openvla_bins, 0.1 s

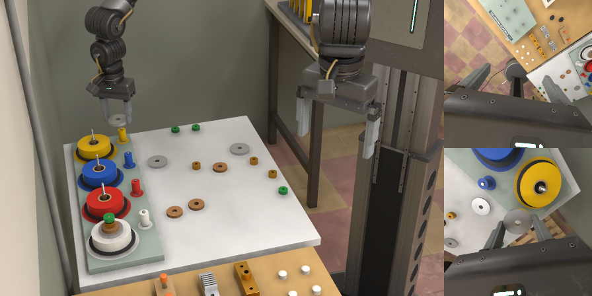R -296 -86 1836, 4 84 54, -96 -12 25, 56. L 187 -15 1067, 3 84 54, -80 -31 51, 110. Base. Camera 1041, -3 -84 -54

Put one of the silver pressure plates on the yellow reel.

114 131 123 128 128 128 115 128 128 128 128 128 128 255 128 128 128
